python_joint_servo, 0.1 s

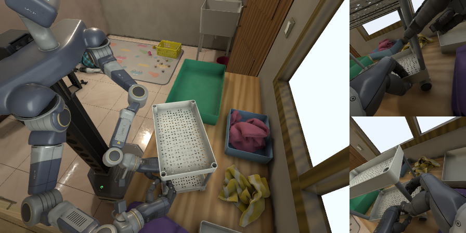R joints 82 53 -63 80 110 -76 9, 485 -323 184, -2 90 -43, 100 0 -4, 23, tips 15 28 124, 23 66 126, 7 67 125, -10 41 64, -22 39 58. L joints -42 70 -86 49 14 -89 122, 466 -273 64, 40 -18 -90, -88 -34 -32, 0, tips 13 -39 123, 17 -52 125, 4 -52 125, -10 -43 56, -22 -42 51. Torso joints 574. Base. Camera 547 -509 788, -7 64 -76, 99 12 1
right.servo_j([1.435, 0.923, -1.097, 1.402, 1.917, -1.324, 0.149])
right.gripper.move(0.023)
right.move_thumb(0.015, 0.028, 0.124)
right.move_index(0.023, 0.066, 0.126)
right.move_middle(0.007, 0.067, 0.125)
right.move_ring(-0.010, 0.041, 0.064)
right.move_little(-0.022, 0.039, 0.058)
left.servo_j([-0.728, 1.214, -1.496, 0.847, 0.239, -1.551, 2.128])
left.gripper.move(0.000)
left.move_thumb(0.013, -0.039, 0.123)
left.move_index(0.017, -0.052, 0.125)
left.move_middle(0.004, -0.052, 0.125)
left.move_ring(-0.010, -0.043, 0.056)
left.move_little(-0.022, -0.042, 0.051)
torso.move(0.574)
base.move(0.000, 0.000, 0.000)

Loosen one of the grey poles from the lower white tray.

right.servo_j([1.436, 0.922, -1.095, 1.391, 1.918, -1.329, 0.138])
right.move_middle(0.007, 0.066, 0.125)
right.move_ring(-0.010, 0.041, 0.065)
right.move_little(-0.021, 0.040, 0.059)
left.servo_j([-0.728, 1.214, -1.496, 0.848, 0.238, -1.553, 2.129])
left.move_thumb(0.016, -0.065, 0.111)
left.move_index(0.020, -0.037, 0.118)
left.move_middle(0.005, -0.037, 0.116)
left.move_little(-0.021, -0.041, 0.051)
